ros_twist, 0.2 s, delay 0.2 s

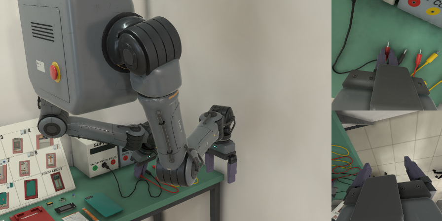R 463 -22 114, 0 0 -100, 0 -100 0, 94. L 352 326 20, -6 37 -93, 99 16 0, 12. Base. Camera -435 -935 764, 57 76 -31, 80 -60 -4

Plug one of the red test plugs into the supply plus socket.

right_twist: {linear: {x: 0.000, y: 0.000, z: 0.000}, angular: {x: 0.00, y: 0.00, z: 0.00}}
right_gripper: {position: 0.094}
left_twist: {linear: {x: -0.072, y: 0.112, z: 0.055}, angular: {x: 0.00, y: -0.01, z: -0.33}}
left_gripper: {position: 0.000}
cmd_vel: {linear: {x: 0.000, y: 0.000}, angular: {z: 0.00}}
